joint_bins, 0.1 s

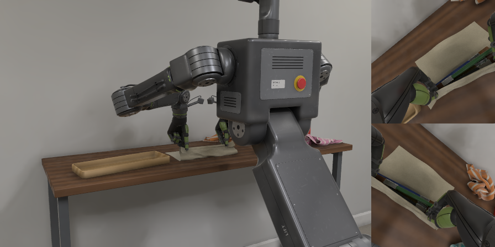R joints 43 29 -49 106 47 -101 55, 421 -114 48, -47 7 -88, 88 0 -47, 0, tips 14 40 125, 26 47 125, 6 51 125, -10 43 56, -22 41 51. L joints 65 32 -79 102 61 -86 71, 428 78 49, -47 -7 -88, -88 -1 47, 0, tips 13 -40 124, 19 -52 126, 7 -51 125, -10 -43 56, -22 -42 51. Torso joints 405. Base. Camera -835 729 376, 88 -45 -16, -46 -89 0

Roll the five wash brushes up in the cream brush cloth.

129 127 128 125 129 128 126 0 128 128 128 128 128 128 128 128 128 128 128 128 128 128 128 128 126 128 124 130 127 125 0 128 128 128 128 128 128 128 128 128 128 128 128 128 128 128 128 128 128 128
